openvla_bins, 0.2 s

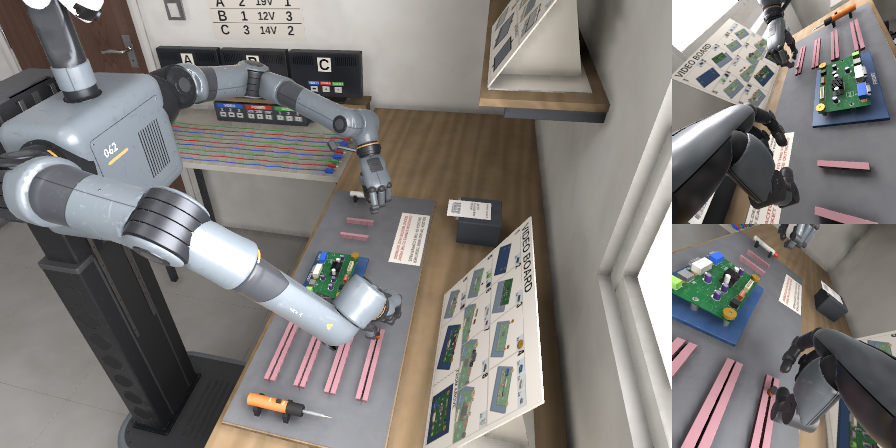R 91 221 1015, 6 79 61, 48 -56 67, 9, tips 18 29 108, 26 64 109, 6 44 75, -13 40 66. L 98 -46 1260, 6 79 61, -32 -56 76, 16, tips 17 -23 108, 26 -69 109, 6 -44 75, -13 -40 66. Base. Camera 1653, -6 -79 -61

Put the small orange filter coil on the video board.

130 136 131 129 128 129 24 128 128 128 128 128 128 128 128 128 128 128 128 128 128 128 128 128 128 43 128 128 128 128 128 128 128 128 128 128 128 128 128 128 128
